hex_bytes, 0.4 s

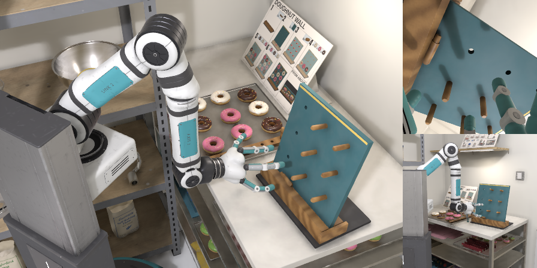R 155 1007 1017, 89 23 38, 35 -90 -26, 144, tips 0 -122 125, 111 -36 130, 24 32 158, -46 63 147, -74 -24 147. Base. Camera 1146, -2 66 75, 100 3 0

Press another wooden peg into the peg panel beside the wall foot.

7C282580883A800B990D580080080080080080081B825802800800800800800800800800800
